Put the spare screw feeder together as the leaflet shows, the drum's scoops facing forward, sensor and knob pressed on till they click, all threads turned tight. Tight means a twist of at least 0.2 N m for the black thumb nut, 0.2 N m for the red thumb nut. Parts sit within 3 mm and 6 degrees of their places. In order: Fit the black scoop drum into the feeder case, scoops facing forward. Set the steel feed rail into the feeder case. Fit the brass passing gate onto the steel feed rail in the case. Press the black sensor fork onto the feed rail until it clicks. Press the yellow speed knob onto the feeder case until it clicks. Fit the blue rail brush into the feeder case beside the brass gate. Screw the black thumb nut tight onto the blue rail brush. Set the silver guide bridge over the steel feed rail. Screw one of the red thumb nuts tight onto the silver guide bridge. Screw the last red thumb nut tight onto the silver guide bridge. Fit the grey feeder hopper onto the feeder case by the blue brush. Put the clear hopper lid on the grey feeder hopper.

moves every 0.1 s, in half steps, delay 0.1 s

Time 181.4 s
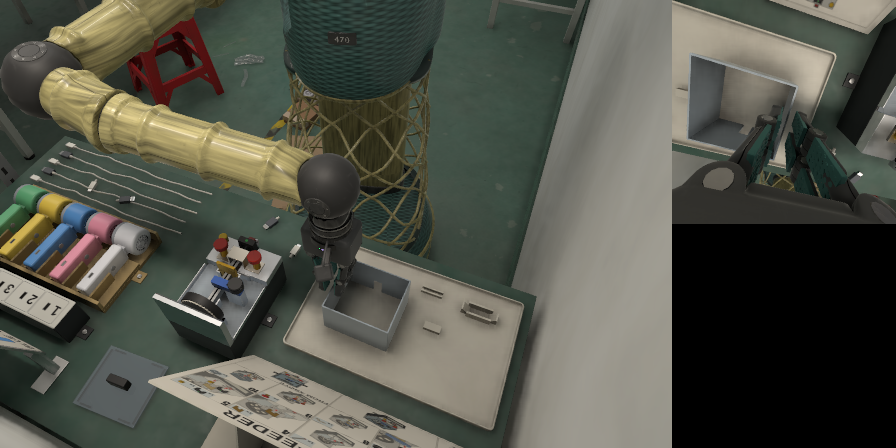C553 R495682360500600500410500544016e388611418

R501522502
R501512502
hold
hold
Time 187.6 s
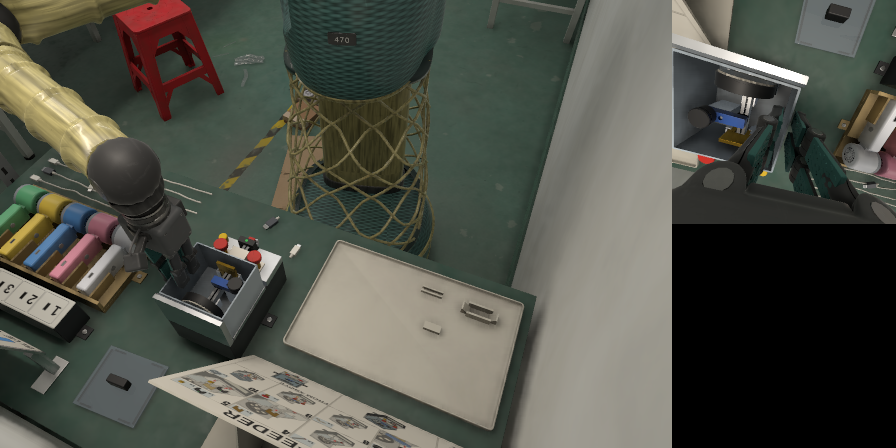C553 R432669359502600500409502542014e348607454

R498450497500492500500
R492450488501482502511
R476458468501456502500e533506455
R462470449500432500500
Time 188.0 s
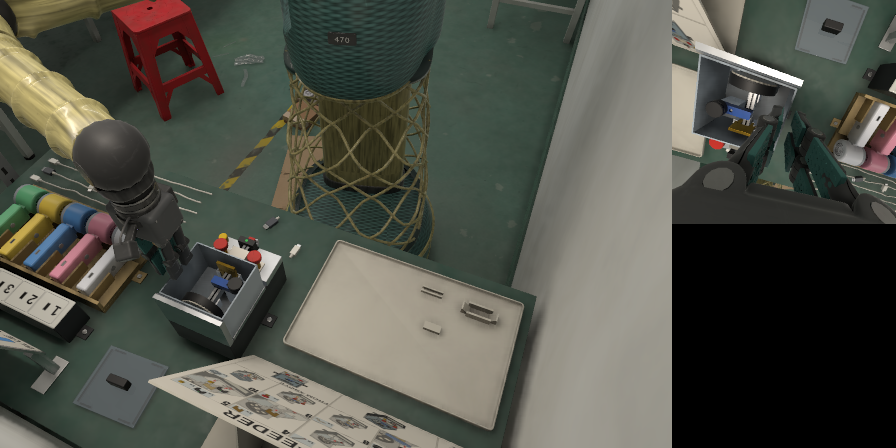C553 R430659357501600500405501533023e349603453

R454490440500420500500
R452502438499416503500
R454516440499416503500e546526439
R452526438498416501500e546538439
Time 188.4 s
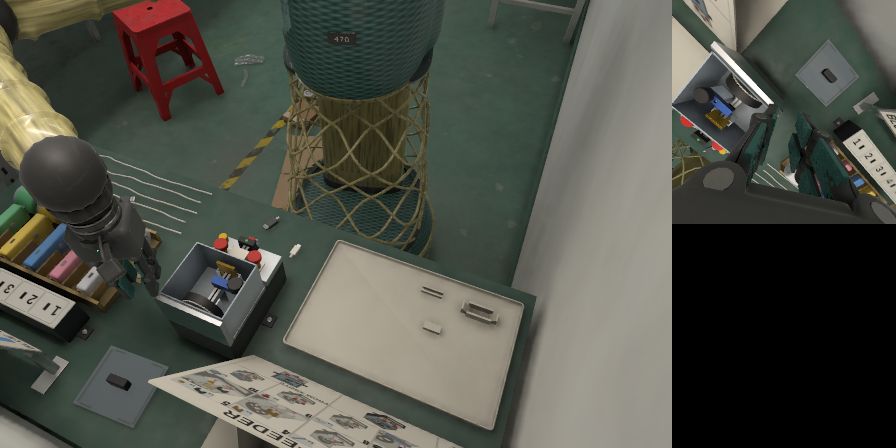C553 R420657344501600501404501474025e352604449

R452540438498416501500
R452558438498416501500
R455576441498420501500
R464592452497434502500
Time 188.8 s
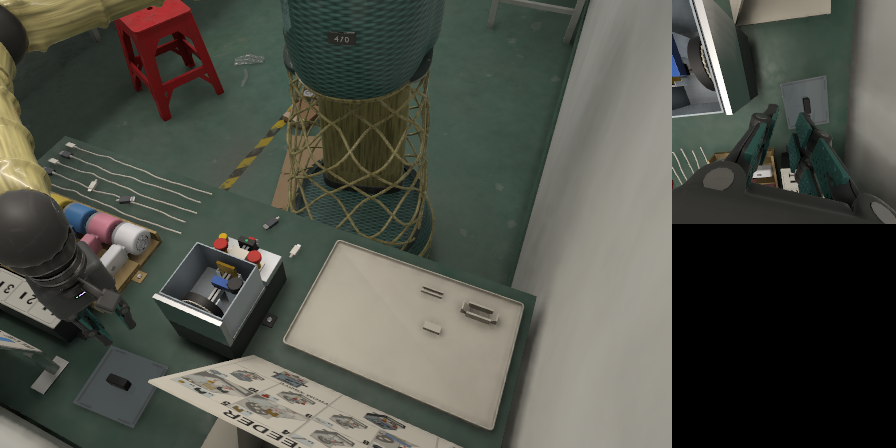C553 R410666330501600501437501422025e357609444

R473602465497450502500
R484588482498470501500
R494562494498488501500e544556457
R501532502e540544459
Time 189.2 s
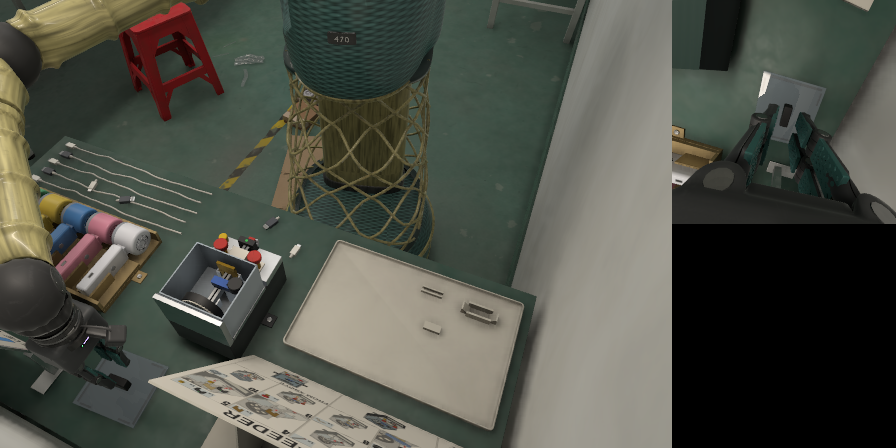C553 R404685323500600501464501407025e359617441

hold
hold
hold
R501516502
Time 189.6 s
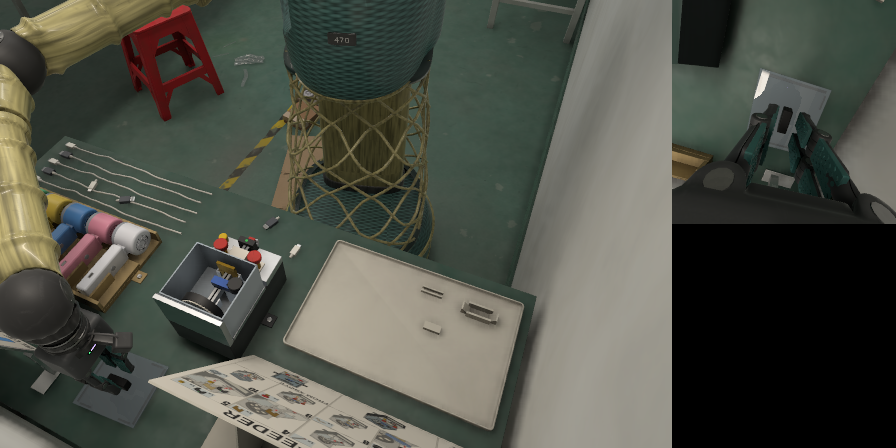C553 R404688323500600500465500406025e359618441

R500530500
R500534500
R501528502
R502514503
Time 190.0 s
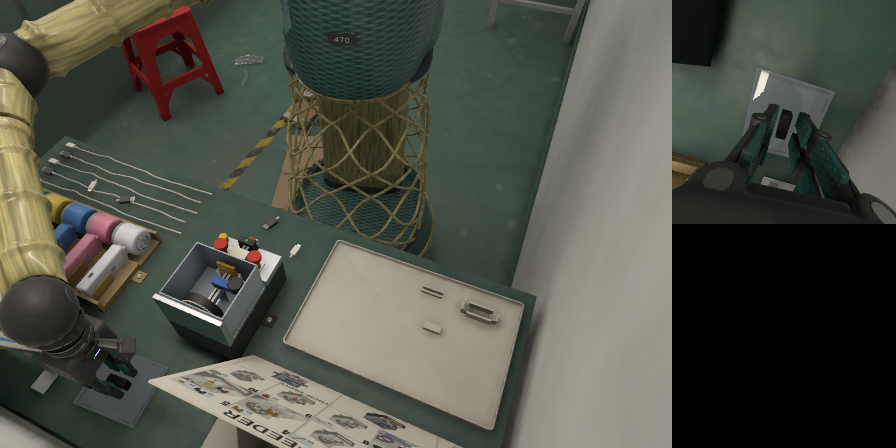C553 R404694322500600500464500407025e359621441

R503504501
hold
R501500502500498500481
hold
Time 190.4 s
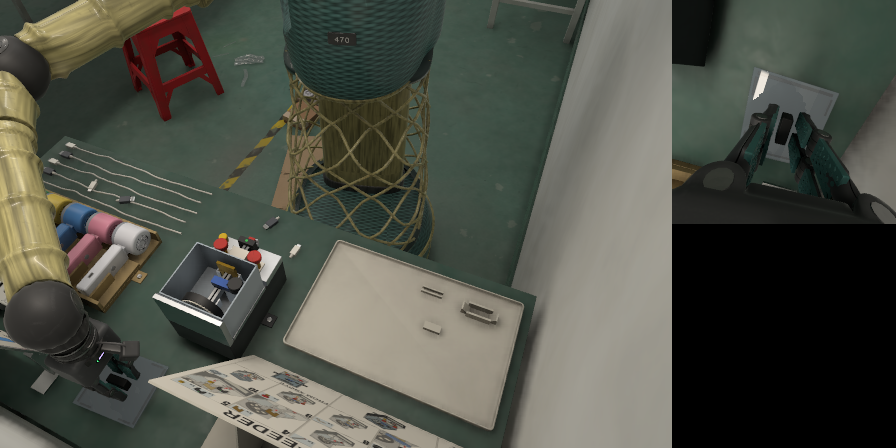C553 R404695322500600500465500406025e360621440

hold
hold
hold
hold
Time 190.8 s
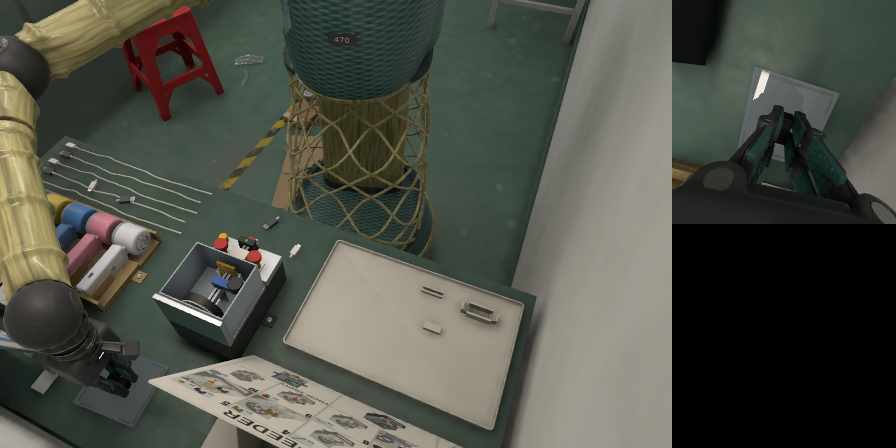C553 R404695323500600500465500406014e360621440

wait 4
R500498500
hold
hold
hold
R501486502
R501466502
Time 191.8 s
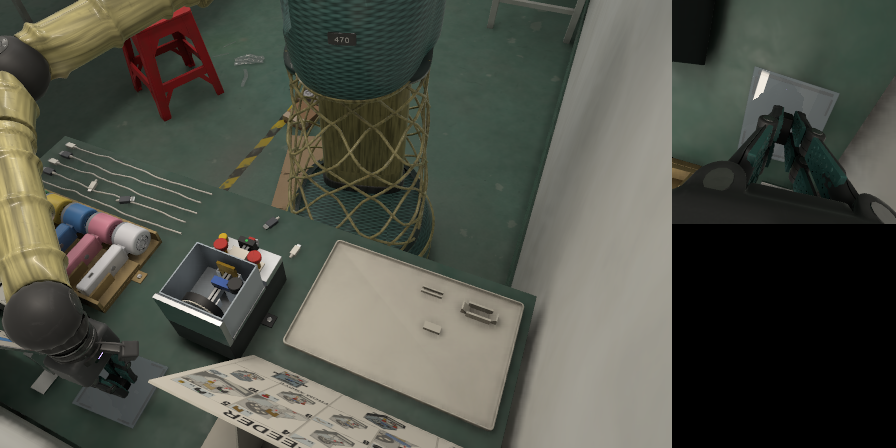C553 R404695322500600500465500406014e359620440

R501434502
R505408504
R510388508500502500500
R518382512e537476462
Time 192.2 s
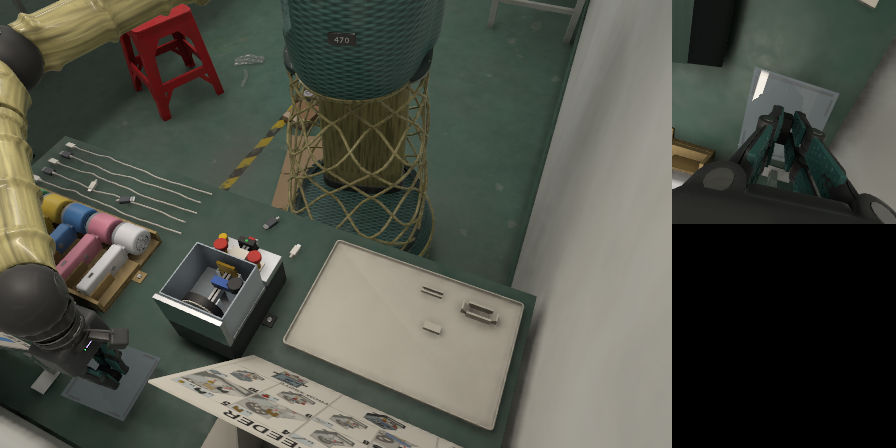C553 R405679323500600500465500406014e358612442

R532386524500502500500
R553400537
R572422551502504499500
R588446562502506499500
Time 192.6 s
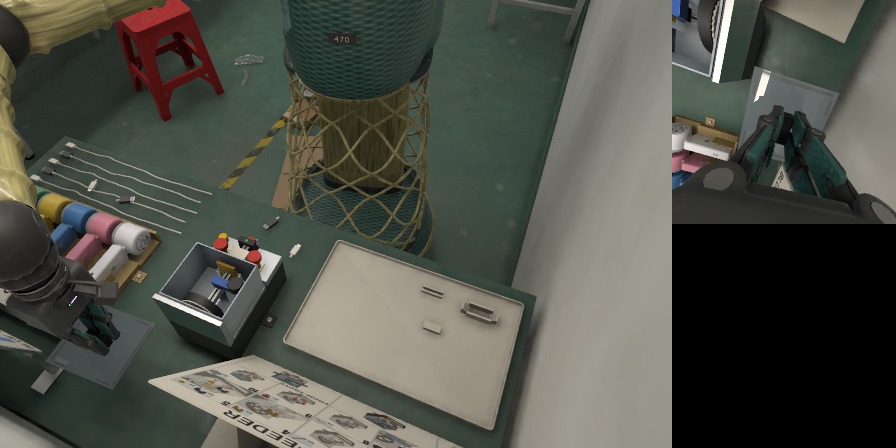C553 R413656329500600499464499407014e357603444

R598476570503506501500
R602498572503504501500
R600516569502504499500e533526459
R591526563502504499500
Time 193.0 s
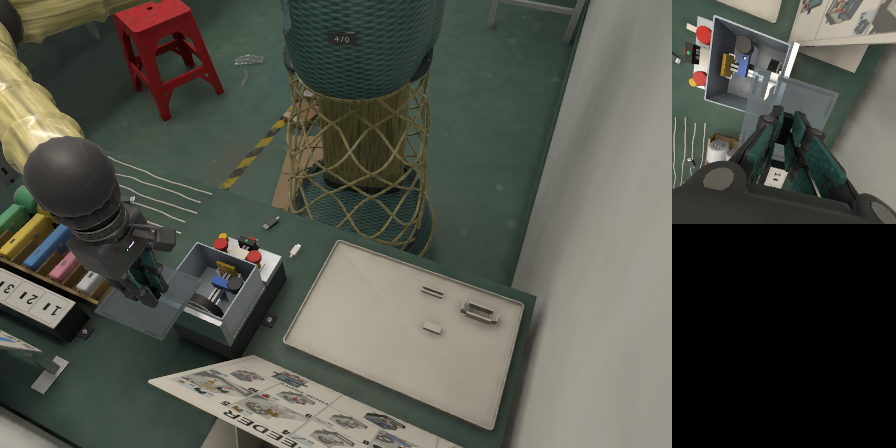C553 R433652344499600499460499408014e357601444

R568526549502504499500
R544520531
R523516516
R509516506
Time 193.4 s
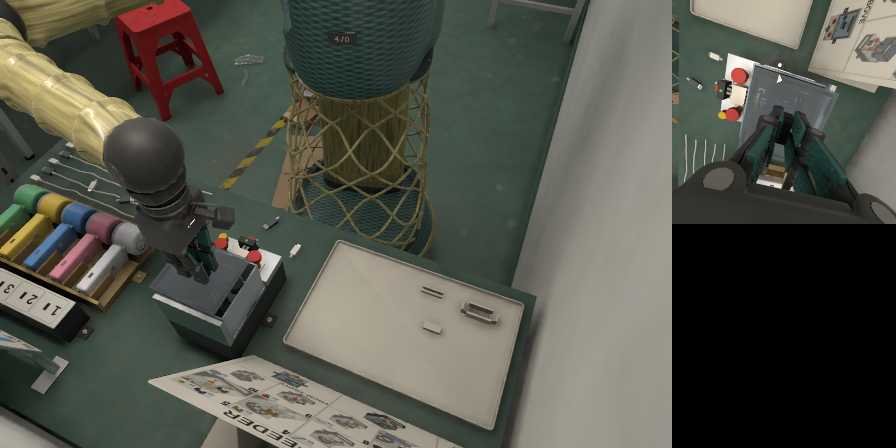C553 R445656353499600500458500409014e358603443

hold
hold
hold
hold
hold
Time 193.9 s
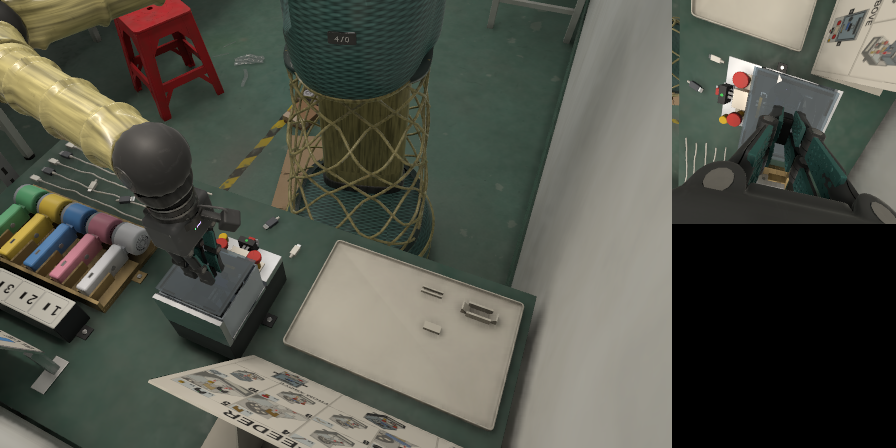C553 R445658353500600500458500409014e358603443

R501506502501500494500
R504510502503498491500
R501508502
R500506500
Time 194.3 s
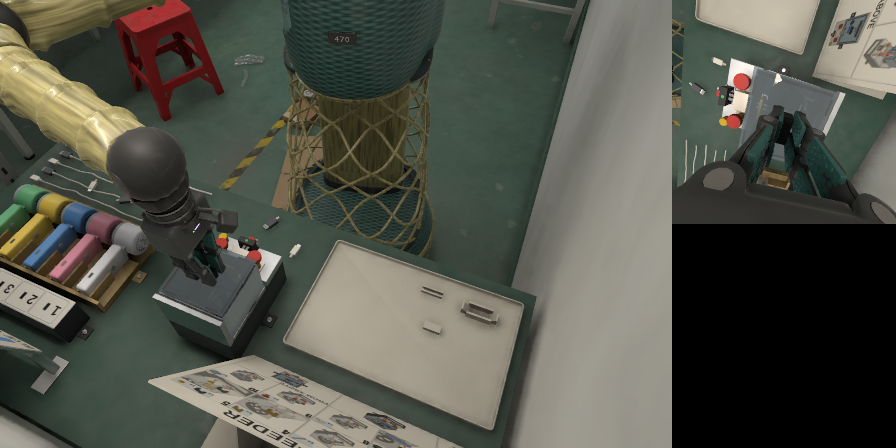C553 R445659353504600502459503409014e357605443

R498504501
R498502501
R498502501499500503500
R501504502499500506500
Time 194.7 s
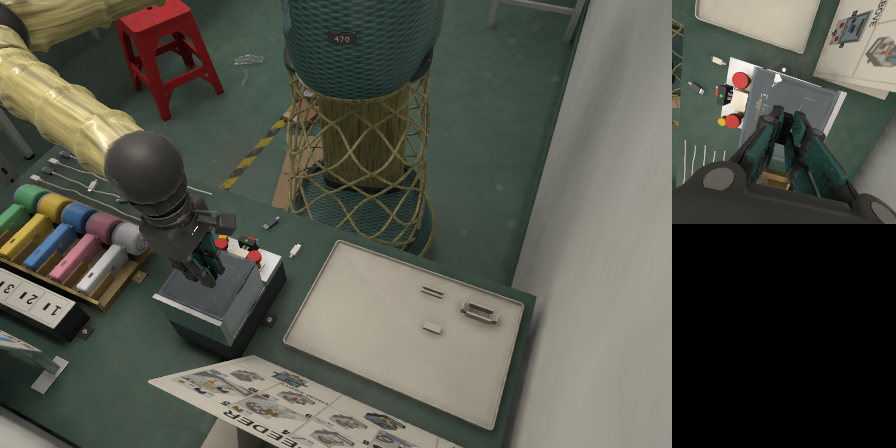C553 R444660353503600502459503409014e357605443

R504506502497500507500
R504506502
R503502501499498503500
R501500502
